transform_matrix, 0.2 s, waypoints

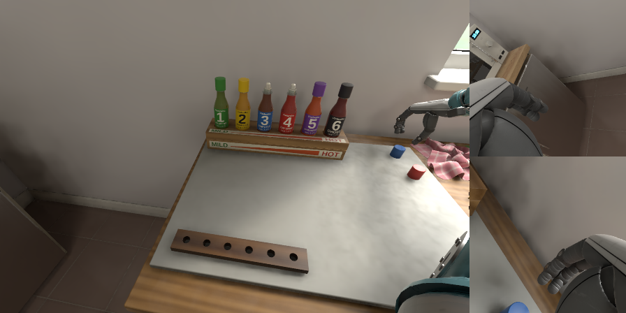R 324 -801 97, 5 -2 -100, 91 -42 5, 43, tips 15 18 124, 24 76 126, 6 76 125. L 402 398 323, 0 0 -100, -100 0 0, 96, tips 15 12 123, 21 -106 124, 4 -106 125. Base. Head -36 39. Camera 194 -50 446, 63 -45 -63, -58 -81 0
right matrix: 0.420 0.906 0.050 0.324 0.907 -0.420 -0.021 -0.801 0.002 0.054 -0.999 0.097; gripper: 0.043; thumb: 0.015 0.018 0.124; index: 0.024 0.076 0.126; middle: 0.006 0.076 0.125
left matrix: 0.000 -1.000 0.002 0.402 -1.000 0.000 -0.002 0.398 0.002 -0.002 -1.000 0.323; gripper: 0.096; thumb: 0.015 0.012 0.123; index: 0.021 -0.106 0.124; middle: 0.004 -0.106 0.125
base: 0.000 0.000 0.000
head: -0.620 0.676

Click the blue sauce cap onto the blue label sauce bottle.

right matrix: 0.425 0.904 0.047 0.323 0.905 -0.425 -0.027 -0.802 -0.004 0.054 -0.999 0.081; gripper: 0.044; thumb: 0.015 0.017 0.124
left matrix: 0.000 -1.000 0.002 0.402 -1.000 0.000 -0.001 0.398 0.001 -0.002 -1.000 0.323
